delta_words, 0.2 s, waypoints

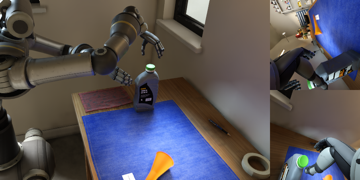R 99 472 1046, 2 100 -1, 99 -2 -15, 62, tips 13 2 104, 18 77 105, 3 76 105, -10 77 102, -23 78 91. L -14 597 1023, 87 43 23, -27 1 96, 81, tips 13 10 103, 18 -89 104, 3 -89 105, -11 -90 102, -24 -88 86. Camera 787, 3 54 84, 100 -5 0

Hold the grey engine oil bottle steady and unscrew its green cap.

R left 4 down 1 away 3 cw 2 tipleft 1t500500501i500500501m500500500r500499500l500501500 L right 1 down 2 near 2 tipaway 1
